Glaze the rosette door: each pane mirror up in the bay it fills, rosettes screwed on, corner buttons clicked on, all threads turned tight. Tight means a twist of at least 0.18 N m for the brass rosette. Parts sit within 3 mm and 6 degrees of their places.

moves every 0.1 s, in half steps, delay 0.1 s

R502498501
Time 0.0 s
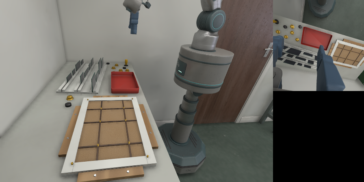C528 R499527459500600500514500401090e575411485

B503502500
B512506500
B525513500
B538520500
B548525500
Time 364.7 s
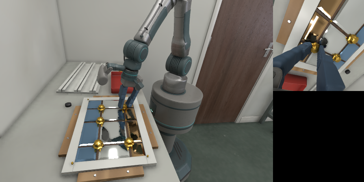C528 R491598387481598495405480476022e550470442

R501498510500590500500
R502498508499570502511
R503498504499540502500
hold
hold
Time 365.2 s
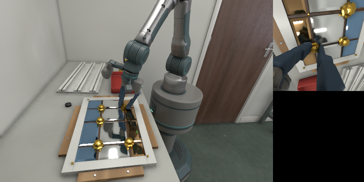C528 R491598389481598505406480526022e549471439

hold
hold
R502498501
hold
hold
hold
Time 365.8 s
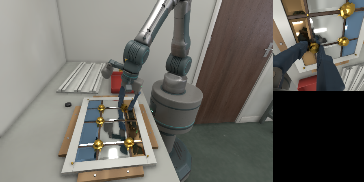C528 R491598388480598505406480526033e550471439

R500496500500476500500
R497496496500450500500
R498496492500420500500
R500496488500402500500
R502496488500394500500
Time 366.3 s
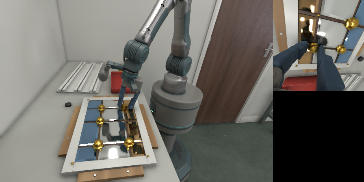C528 R491598387481598496404480479033e550470441

R507496488500396500500
R510498490499398502500
R513498493499398502500
R515498494500396500500
R515496494500394500500
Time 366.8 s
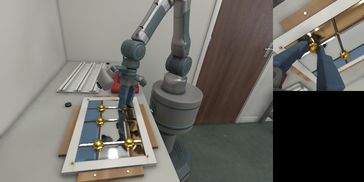C528 R493598384491598483457480412033e549469444

R515498497500390500500
R517498502500386500500
R519498506501380498500
R519496508500378500500
R517498511500378500500
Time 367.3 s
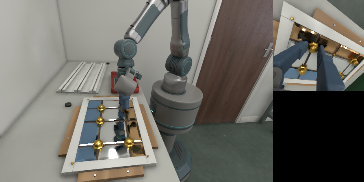C528 R497598384509598483550481416033e545471442

R513498514500378500500
R511498517501378498500
R507498520501378498500
R503498520500378500500
R498498520500378500500
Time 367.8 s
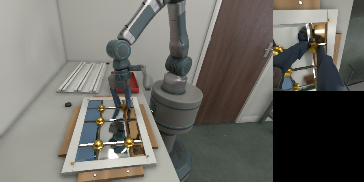C528 R499598388520598500598480502033e541474437

R497498519502378501500
R493498517502378501500
R491498516502378501500
R489498512502378501500
R485496510502378501500
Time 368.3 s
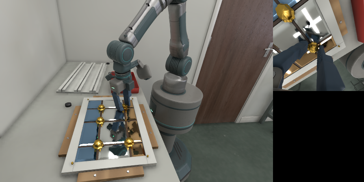C528 R497598391509598517546480587033e542474434

R484498505502378501500
R484498500500380500500
R489500496499398502500
R493498496499422502467
R497498496499456502500
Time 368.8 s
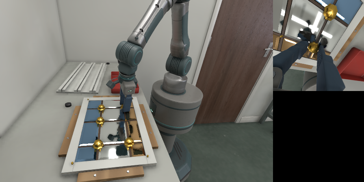C528 R493598391492598518458480589033e546473435

R501498498500482500500
hold
R501498503500502500500
R503498504500520500500
R505498503500544500500
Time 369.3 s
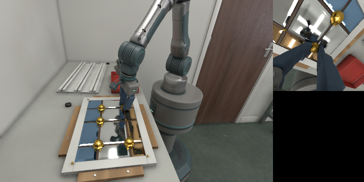C528 R493598391491598518454480587022e546473435

R510498503500576500500
R512498502500602500500
R515498501500618500500
R514498499500622500500
R514498496500622500500
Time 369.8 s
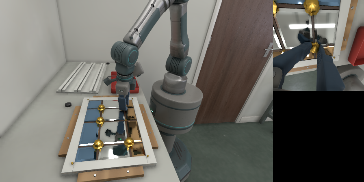C528 R496598391507598519535480591022e542475433

R512498495500622500500
R511498492500622500500
R509498491498622499500
R506498489498622499500
R503498490498622499500
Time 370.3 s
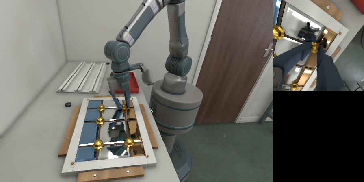C528 R498598388519598503597480514022e540474436

R500498491500622500500
R499498490500622500500
R496498491498622499500
R494498494498622499500
R493498496498622499500
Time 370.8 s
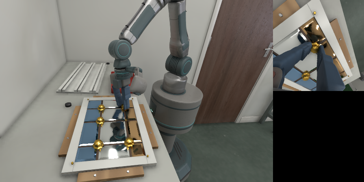C528 R496598385512598485560481423022e543472441

R492498498498622499500
R491498500498620499500
R492498502498616499500
R493498505498610499500
R494498506498604499500
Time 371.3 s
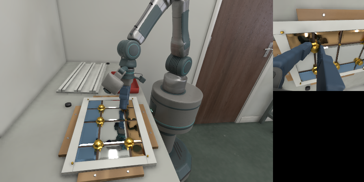C528 R493598385493598482466481408022e548470444

R493498508497602501500
R495498509497602501500
R497498510497602501500
R499498511500604500500
R500498512500606500500
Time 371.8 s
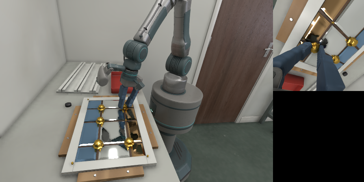C528 R491598387481598494407480469022e550470442

R500498512499598502500
R502498508499580502511
R503498506499552502500
hold
hold
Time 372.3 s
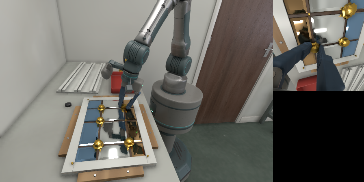C528 R491598389481598505405480525025e550471439

R502500501500500500500
hold
hold
R504498502
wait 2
R500496500500476500500
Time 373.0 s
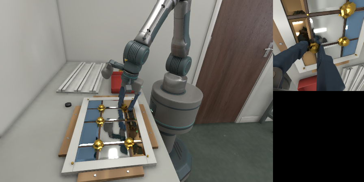C528 R491598389481598505406480526033e549471439

R497496496500448500500
R498496492500420500500
R500496488500402500500
R502496488500394500500
R507496488499394502500
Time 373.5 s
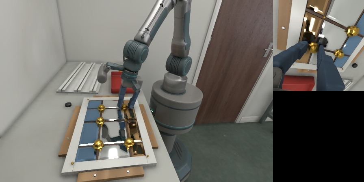C528 R491598386482598493410481461033e550470442

R510498490499398502500
R514498492500398500500
R515498494500398500500
R514496496498394499500
R517496498498390499500
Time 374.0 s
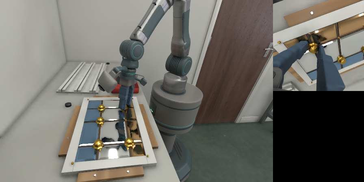C528 R493598384492598482464480409033e549470443

R518498501500384500500
R520498504500380500500
R518498510500378500500
R516498513500378500500
R512498516500378500500
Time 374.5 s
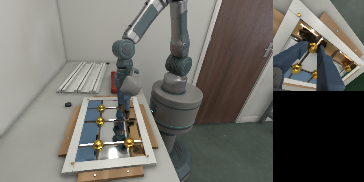C528 R497598384512598484559480422033e544471442

R511498517500378500500
R508498518500378500500
R504498518502378501500
R498498520502378501500
R497498519502378501500
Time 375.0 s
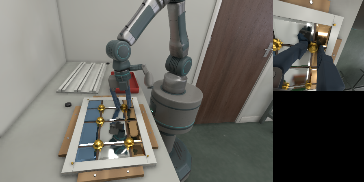C528 R499598389519598504595481523033e540474436

R493498517502378501500
R490498515502378501500
R486498513502380501500
R485496510502380501500
R485496506502378501500
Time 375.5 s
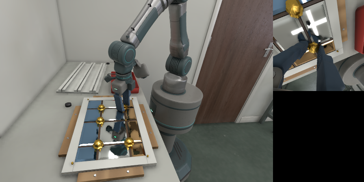C528 R496598392505598519527480594033e543474434

R486498501500380500500
R489500496500398500500
R492500493500422500467
R497500496501454503500
hold
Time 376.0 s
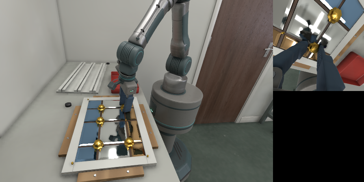C528 R493599391491598518454480587033e545473435

R502498501
hold
R501498503500500500500
R501498503500502500500
R504498502500520500500
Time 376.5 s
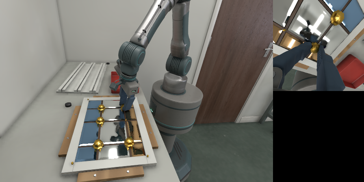C528 R493599391490598518451480585023e546473435

R505498503498544499500
R510498503498576499500
R512498502500602500500
R515498501500618500500
R514498499500622500500
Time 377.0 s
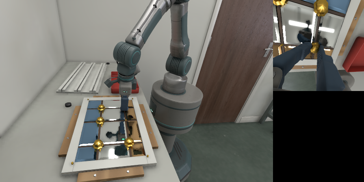C528 R495599391503598520515480597023e543475433

R514498496500622500500
R512498495498622499500
R511498492498624499500
R509498491498624499500
R506498489500622500500
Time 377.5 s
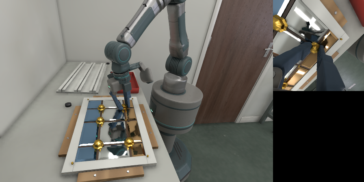C528 R498599389518598507592480534023e540475435

R503498490500622500500
R500498491498622499500
R499498490498624499500
R495498493500624500500
R494498494500622500500
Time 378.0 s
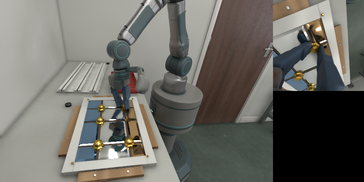C528 R497599386516598489581480445023e541473439

R493498496498622499500
R492498498498622499500
R491498500498620499500
R492498502498616499500
R493498505497610501500
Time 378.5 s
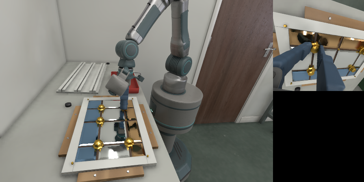C528 R494599384497598481484481403023e547470443

R494498506497606501500
R495498509497602501500
R497498510497602501500
R497498510497602501500
R499498511497606501500
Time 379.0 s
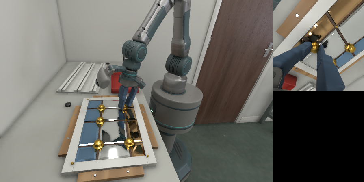C528 R492599386483598491414480452022e550469442

R500498512497608501500
R502498513497598501500
R504498509499580502511
R503498506500552500500
R503498504500524500500
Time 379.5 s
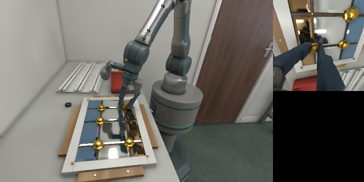C528 R491598389481598505405480523034e549471439

hold
hold
hold
R500498500500476500500
R497496496500448500500
R498496492500420500500
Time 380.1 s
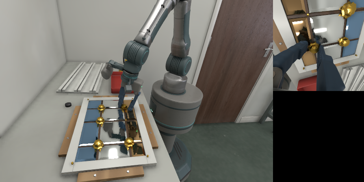C528 R491599388481598504403480516034e549470440

R502496488499402502500
R505496487499394502500
R508496489499394502500
R508496489500398500500
R511498492500398500500
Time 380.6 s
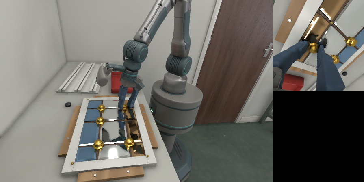C528 R492598385484598488423480439034e550469443

R513498493500396500500
R515498497500394500500
R517498498500390500500
R518498501500386500500
R518498505498380499500
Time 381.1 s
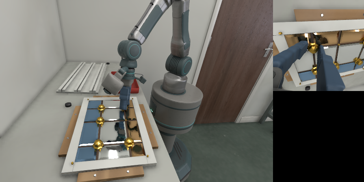C528 R494598384498598481492481402034e547470443

R518496510500378500500
R516498513500378500500
R513496514500378500500
R511498517501378498500
R508498518503378499500
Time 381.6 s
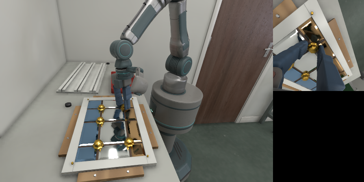C528 R498598385516598488580480444034e542472440

R506498519502378501500
R501498519500378500500
R496498520500378500500
R492498519502378501500
R490498515502378501500
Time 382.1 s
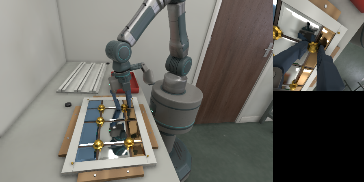C528 R498598390517598510583481552034e541475435

R487498511502378501500
R485498510502380501500
R485498506500380500500
R484498500500380500500
R489498496502398501500
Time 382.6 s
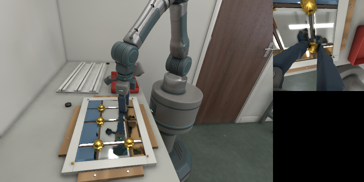C528 R495599392500598520496480598034e544474434

R494498494501422503466
R497498496499454502500
R500500500
R500500500
hold
